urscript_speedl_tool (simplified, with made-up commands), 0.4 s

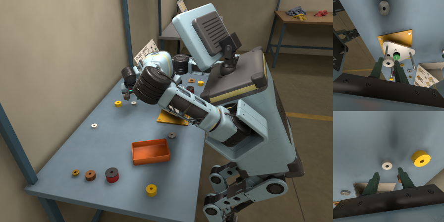R -222 724 1231, -3 93 37, -99 2 -12, 52. L 31 569 1013, 23 93 29, -79 0 61, 31. Base. Camera 774, -1 56 83, 100 1 0

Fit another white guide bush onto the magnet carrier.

right: speedl(in_tool([0.001, 0.000, -0.001, 0.00, -0.02, 0.00]), a=5)
right: rq_move(136)
left: speedl(in_tool([-0.071, -0.017, 0.061, -0.04, -0.01, -0.15]), a=5)
left: rq_move(208)
set_base([0.000, 0.000, 0.000])
